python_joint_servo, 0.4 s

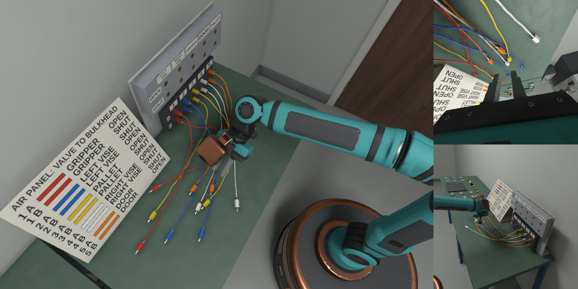R joints -9 -2 106 41 74 -92, 626 230 115, -1 64 -77, -100 0 0, 23. Camera 429 518 897, 29 -39 -87, -78 -62 2
arm.servo_j([-0.153, -0.031, 1.842, 0.718, 1.293, -1.613])
arm.gripper.move(0.023)

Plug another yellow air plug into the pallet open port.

arm.servo_j([-0.253, -0.027, 1.909, 0.740, 1.157, -1.569])
